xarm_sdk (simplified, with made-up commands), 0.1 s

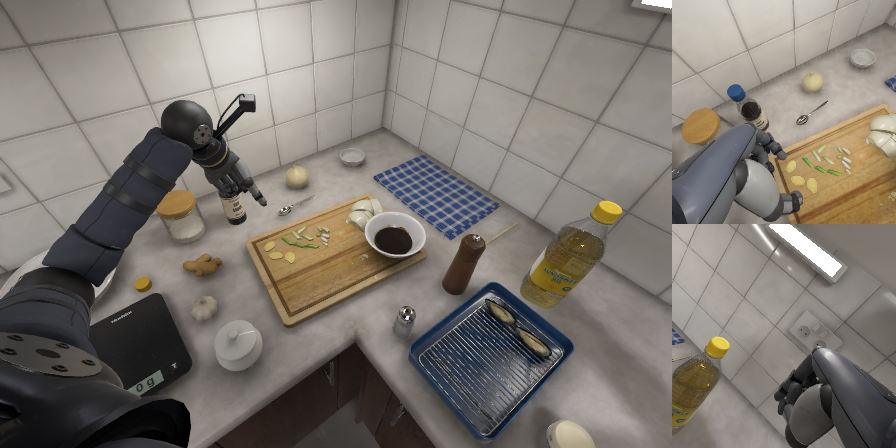R 586 -328 317, 40 -8 -92, 89 -20 40, 0, tips 21 44 80, 17 48 125, 6 44 74, -10 40 66, -22 39 60. L 519 405 203, 8 -50 -86, -55 -74 38, 29, tips 15 -16 124, 15 -77 126, 6 -43 74, -10 -40 66, -22 -39 59. Base. Head 25 46. Camera 123 34 650, 63 29 -72, 42 -91 0
right.set_servo_cartesian([585.7, -328.2, 316.6, 156.2, -0.3, 77.8])
right.set_gripper_position(0)
right.move_thumb(20.7, 44.1, 80.2)
right.move_index(17.1, 48.3, 124.7)
right.move_middle(6.2, 43.8, 74.3)
right.move_ring(-9.8, 40.2, 66.1)
right.move_little(-21.8, 39.1, 60.0)
left.set_servo_cartesian([519.3, 405.0, 202.7, 156.3, -19.7, -28.2])
left.set_gripper_position(254)
left.move_thumb(15.0, -16.4, 124.4)
left.move_index(14.8, -76.8, 125.8)
left.move_middle(6.0, -43.4, 74.2)
left.move_ring(-9.5, -40.5, 65.6)
left.move_little(-21.5, -39.3, 59.4)
base.move(0.0, 0.0, 0.0)
head.move(25.1, 45.9)

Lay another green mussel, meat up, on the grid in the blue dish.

right.set_servo_cartesian([585.5, -328.1, 316.8, 156.2, -0.3, 77.8])
right.move_thumb(20.6, 44.2, 80.2)
right.move_index(16.9, 47.6, 124.8)
right.move_middle(6.0, 43.6, 74.8)
right.move_ring(-9.5, 40.1, 66.3)
right.move_little(-22.0, 38.7, 60.1)
left.set_servo_cartesian([503.0, 459.7, 196.2, 155.7, -16.5, -18.9])
left.set_gripper_position(257)
left.move_thumb(15.4, -16.0, 124.4)
left.move_index(14.7, -76.9, 125.8)
left.move_middle(6.0, -43.7, 73.8)
left.move_ring(-9.5, -40.5, 65.1)
left.move_little(-21.1, -38.5, 58.6)
base.move(-0.1, 0.0, 0.0)
head.move(25.0, 45.9)
